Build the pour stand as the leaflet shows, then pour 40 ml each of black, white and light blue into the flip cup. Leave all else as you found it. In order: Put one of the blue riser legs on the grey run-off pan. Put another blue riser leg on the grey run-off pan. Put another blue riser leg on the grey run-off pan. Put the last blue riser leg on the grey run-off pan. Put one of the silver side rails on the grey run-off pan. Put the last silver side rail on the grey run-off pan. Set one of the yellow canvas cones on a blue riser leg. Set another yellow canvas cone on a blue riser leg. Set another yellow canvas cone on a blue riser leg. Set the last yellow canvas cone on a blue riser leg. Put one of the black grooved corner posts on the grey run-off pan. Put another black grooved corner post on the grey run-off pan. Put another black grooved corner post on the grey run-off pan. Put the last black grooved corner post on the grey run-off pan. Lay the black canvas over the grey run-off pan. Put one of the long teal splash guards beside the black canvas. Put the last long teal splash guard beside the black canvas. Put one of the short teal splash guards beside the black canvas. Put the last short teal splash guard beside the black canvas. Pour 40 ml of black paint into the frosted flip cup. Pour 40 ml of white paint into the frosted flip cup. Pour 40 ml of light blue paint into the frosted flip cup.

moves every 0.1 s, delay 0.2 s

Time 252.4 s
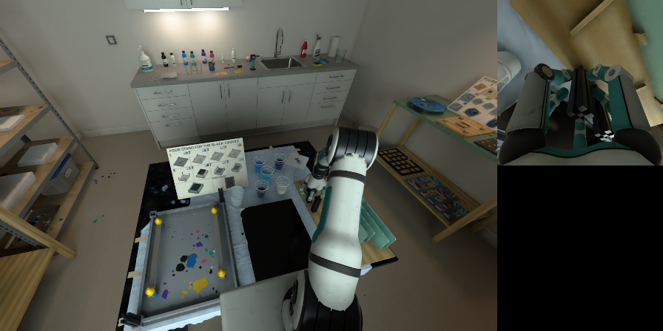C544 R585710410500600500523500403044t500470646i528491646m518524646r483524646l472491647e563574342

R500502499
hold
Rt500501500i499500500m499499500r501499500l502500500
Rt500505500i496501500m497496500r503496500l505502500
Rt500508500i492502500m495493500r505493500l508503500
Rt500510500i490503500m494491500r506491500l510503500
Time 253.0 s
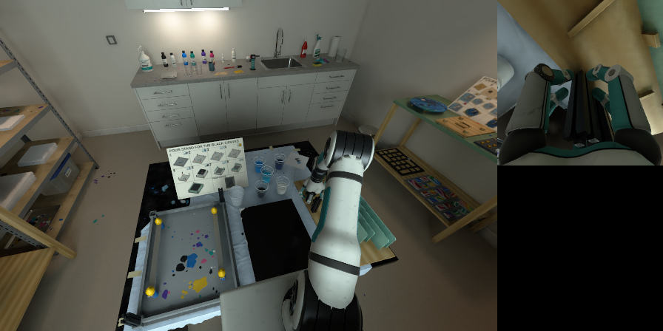C544 R585714410500600500523500403043t500471646i528491646m517524646r483524646l472491647e564577344

Rt500506500i490503500m494491500r506492500l505502500
Rt500505500i495502500m497496500r503495500l506502500
Rt500505497i494502496m496495496r504494496l507502496
Rt500515491i481507487m488484487r513483486l520506487
Rt500523485i470510478m482475478r519474477l529509478
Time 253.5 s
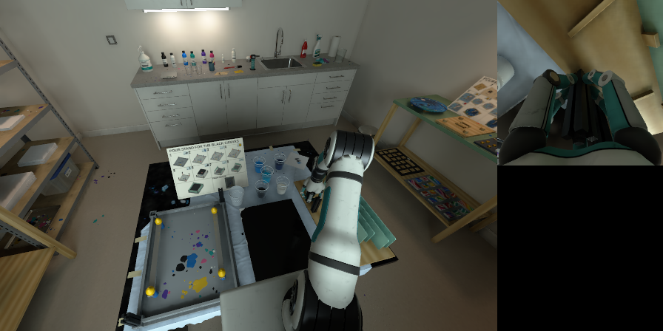C544 R585714410500600500523500403024t500480647i520493648m512516648r488517648l482494647e564577344

Rt500517490i477508485m487481486r514480484l521506486
Rt500517490r512479485l521506486
Rm489481487r511479486l522505486
Ri477507485
R500497499
R500487499
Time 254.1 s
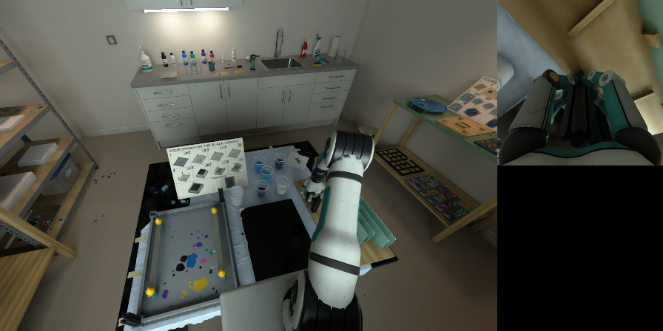C544 R585714410500600500523500403020t500481646i518494646m509515645r491515645l484496645e564577344

R500475499
R500462499m490481487r510479486
R500455499
R500451499t500519488i475508483m489479485r511477484l523505484
R499452499
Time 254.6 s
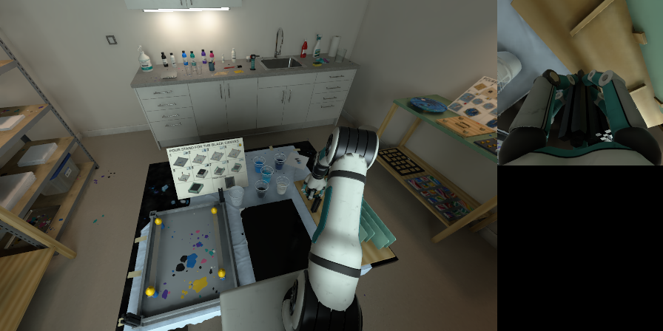C544 R585705410500600500523500403020t500481646i518494646m509514645r491515645l484495645e563571340

R499455499t500518489i477508485m490480487r509478486l522505486
R500461499t500520487i474509482m488478484r511476483l525506483
R500471499t500518489i477507485m491480487r509478486l522505486
R500481500
R500490500l522504486
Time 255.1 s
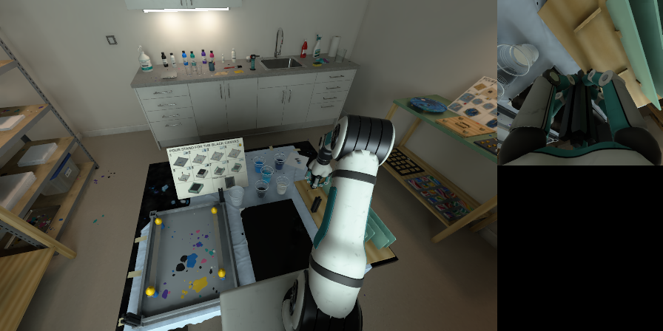C544 R585682410500600501523501403020t500481646i518494646m509514645r491515645l484495645e560559331

hold
hold
B500501500
B500508500
B499522500
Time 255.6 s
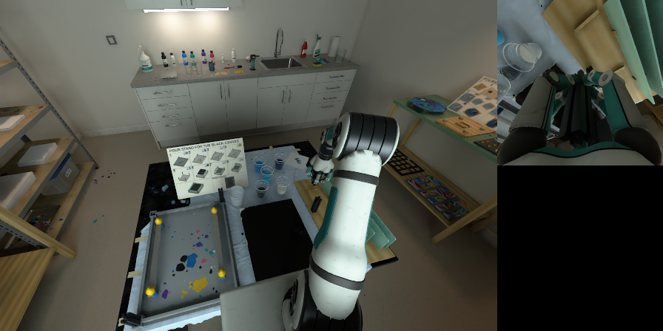C544 R585677410500600500523500403020t500481646i518494646m510514645r491515645l484495645e559557329

Rt500519489m492480488r508478486 B499538500
B499550500
B498556500
B498557500
B498553500
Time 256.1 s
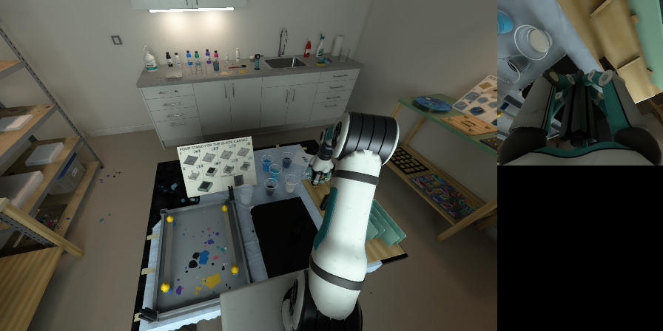C544 R584677410500600500523500403020t500481646i518494646m510514645r490515645l484495645e561557330

B499545500
Rt500520488i476508484r507478486 B499532500
B500516500
hold
hold
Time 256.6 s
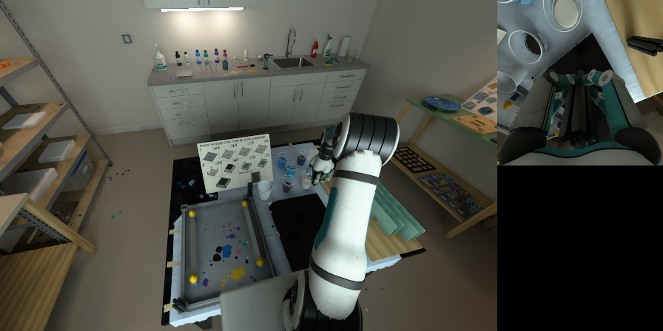C544 R586676411501600500523500403020t500481646i518494646m510514645r490515645l484495645e562557330

Rm493480488
hold
hold
hold
hold
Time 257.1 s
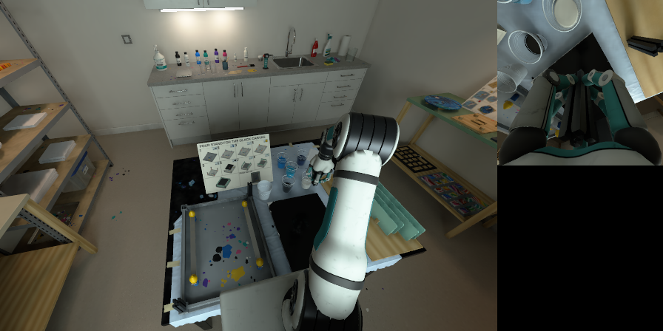C544 R585677410500600500523500403020t500481646i518494646m510514645r490515645l484495645e559557329

R498484499t500521487m494480488r506478486
R492472498500498500500
R473479497500493500500t500522486i474509482m493479487r507476485l524505485
R454498495500488500500t500521487i476508484m494480488r506478487l522504486
R445508495500485500500
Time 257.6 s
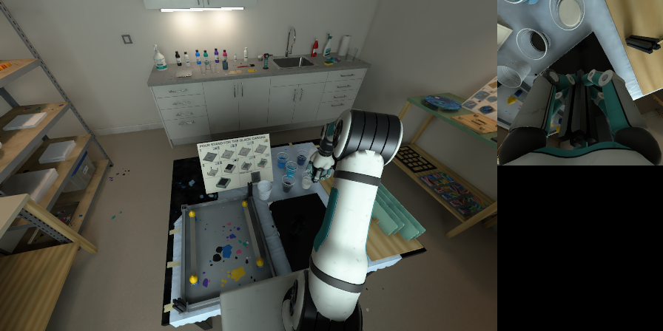C544 R583670410500600500525500403020t500481646i518494646m510514645r490515645l484495645e558554327

R444510494500484500500
R444510494500485500500t500523485i473509481m492478486r508475484l525506484
R444510494500485501500t500522486i474508482m494479487r507476485l524505485
R444511494500485501500t500521487i476508484m495480489r505478487l522505486
R445511494500485501500t500524485i473509481m493478486r507475484l525506483
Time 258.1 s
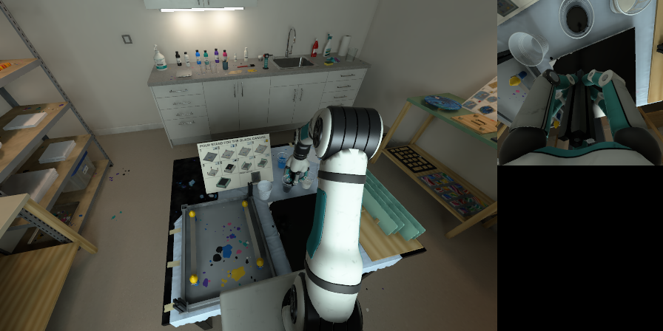C544 R554674408501600500550500413020t500481646i518494646m510514645r490514645l484495645e547551326

R445511495500485500500t500523485i474508482m494479487r506476485l524505484
R445510495500485500500t500525484i471509479m492477485r508474483l527506482
R444511494500485501500t500523485i473509480m493478486r507475484l525506483
R445510494500485501500t500521487i474508482m495479488r506477486l524505485
R445510494500485501500t500524484i471509479m493477485r508474483l527506482
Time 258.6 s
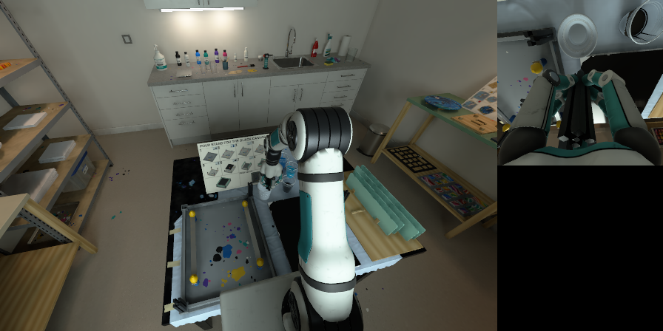C544 R524681405501600500572499431020t500481646i518494646m510514645r490514645l484495645e535552327

R445511495500485501500t500527481i469510476m491474482r510472480l530507479
R445511495500485501500t500525483i470510478m492475484r509473482l528507480
R445511494500485501500i469510476m491474483r510472480l530507479
R445510495501485501500t500526482i468510475m490473481r511471479l531508477
R446510495501485501500i468510474
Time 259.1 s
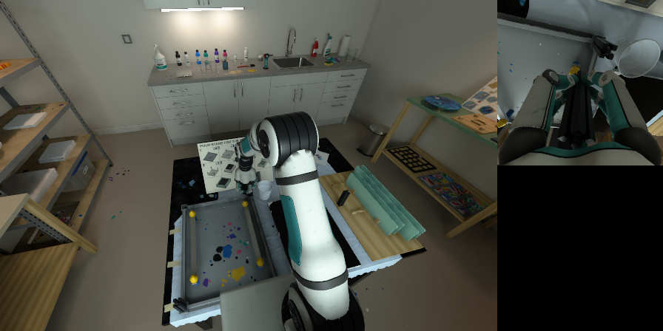C544 R494687402500600500588499453020t500481646i518494645m510514645r490514645l484495645e521557329

R446510494500485501500
R445510494500485501500
R445510495500485500500t500525484i470509478m493476484r508473482l528507480
R446510495500485500500t500526482i469510476m492475483r509472480l530507478
R446511495500485501500t500521487i475508483m497480489r504477487l524505485
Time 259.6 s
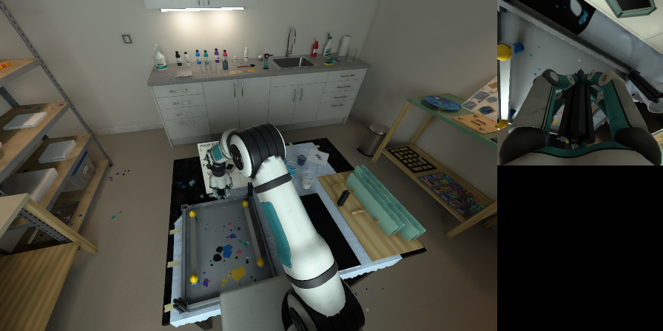C544 R465693399500600500598500480019t500481646i517494645m509514645r490514645l484495645e506565331

R445511494500485501500
R445510494500485501500r505477486
R446510495500485501500i476507484m498481490r504478488l523505486
R449510495501486501500t500523485i474508482m497480489r505477486l524505484
R454511495501488501500
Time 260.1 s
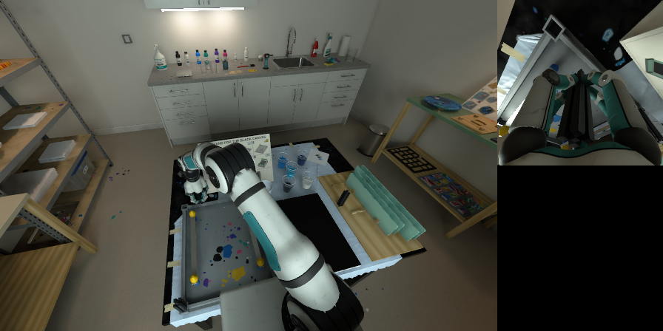C544 R435699397501600499600499507020t500481646i518494645m510514645r489514646l484494646e491579331

R469511496500492501500t500525483i471508479m495477486r507474483l527506481
R486511498500496501500t500522486i474507482m497479489r505477486l524505484
R497508499t500521487i476507484m498481490r504478488l523505486
Rm499481490
R501501499t500522486
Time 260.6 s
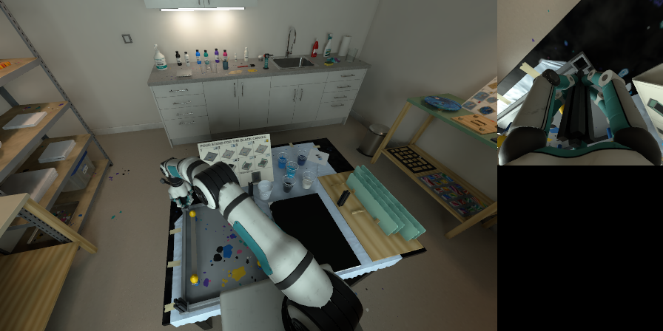C544 R418706395500600500597500523020t500481646i518494645m510514645r489514646l484494646e482594331

hold
hold
hold
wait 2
R503498500
hold
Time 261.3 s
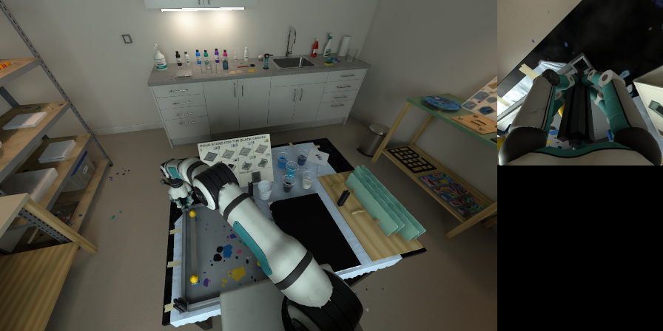C544 R418707395500600500597500523020t500481646i518494645m510514645r489514646l484494646e481595331

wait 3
Ri476506484m500481491l523505485
hold
hold
R501499500
R499500501
R498501501499500501500
R497502501
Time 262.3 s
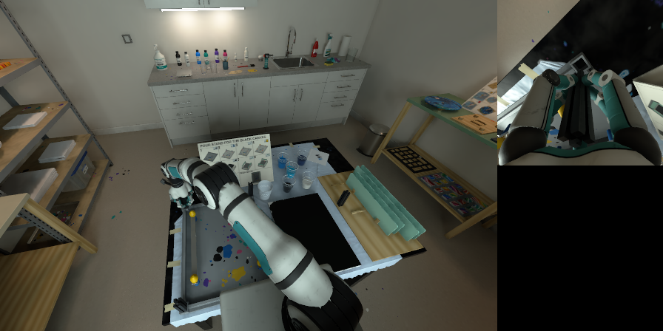C544 R418707395500600500597500523020t500481646i518494645m510514645r489514646l484494646e481595331

R497501502
R497502501500501501500
R497502502499501501500
R497501502
R497502501500500501500
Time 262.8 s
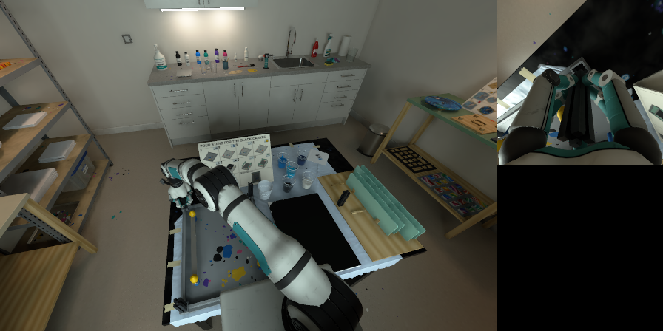C544 R416708396499600499597501523020t500481646i518494645m510514645r489514646l484494646e481599332

R499503500
R501504499
R501504499
R501504499
R501504499
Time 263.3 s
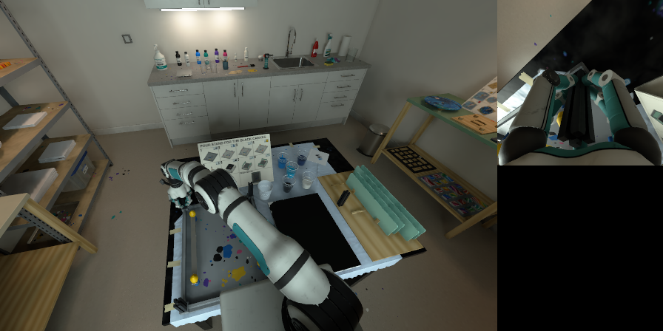C544 R415710397498600498598503522020t500481646i518494645m510514645r489514646l484494646e480603332

R501504499
R501504499
R501503499
R501503499
R501504499t500523485m500482492r503478488l524504485
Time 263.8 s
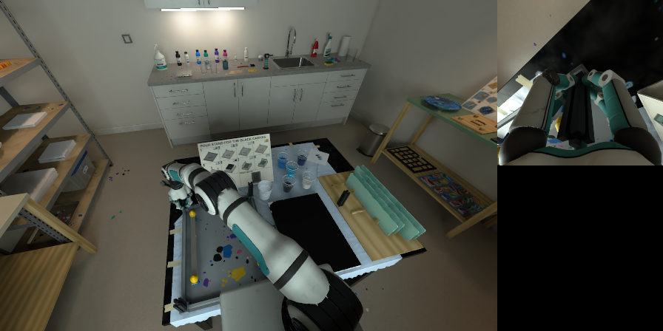C544 R415714397498600498598502522020t500481646i518494645m510514645r489514646l484494646e480605333

R502505499
R502503499
Rt500524484i473506482m498479489r505475485l527506482
Rt499526482i470507478m496476486r508473482l530507479
Rt499528480i467508475m494474483r510471479l532507475
